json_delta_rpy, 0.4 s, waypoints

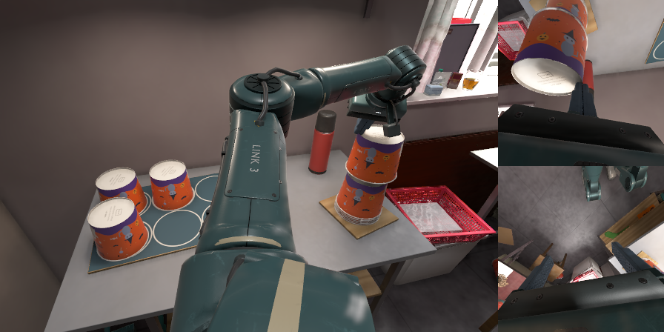R 317 -269 1005, 0 0 -100, 0 100 0, 110. L 669 112 948, 51 12 -85, -8 99 9, 0. Base. Camera 7 215 1259, 79 23 -57, 28 -96 0

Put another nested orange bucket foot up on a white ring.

{"left": {"position": {"x": -76.0, "y": 131.8, "z": 3.5}, "rotation": {"roll": 0.3, "pitch": 0.2, "yaw": 18.2}, "grip": 0.02}, "base": {"forward": -0.1, "left": -0.1, "turn_left": 0.0}}
